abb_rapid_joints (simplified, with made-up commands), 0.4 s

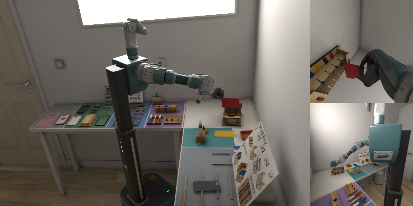R joints 73 49 -110 99 -1 -59 32, 627 -264 140, 50 -71 -50, 76 63 -13, 0, tips 18 37 106, 20 50 107, 6 45 63, -10 42 56, -22 42 51. Torso joints 805. Base. Camera -796 -1478 1115, 49 74 -46, 80 -59 -11
MoveAbsJ [73.1,49.3,-109.7,98.5,-0.8,-58.6,32.2], v10, fine, tool0;
g_MoveTo 0.0;
Set_thumb [17.6,37.2,106.1];
Set_index [19.7,49.9,107.5];
Set_middle [6.3,44.8,62.6];
Set_ring [-10.4,42.3,55.9];
Set_little [-22.0,41.9,50.5];
Set_torso [805.0];
Set_base [0.0,0.0,0.0];

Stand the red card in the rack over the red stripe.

MoveAbsJ [65.1,52.4,-105.2,98.2,-21.2,-57.1,50.9], v80, fine, tool0;
Set_thumb [19.3,49.6,98.3];
Set_index [21.8,38.2,99.2];
Set_middle [6.3,44.8,62.5];
Set_ring [-10.6,42.5,55.7];
Set_little [-21.6,41.9,50.4];
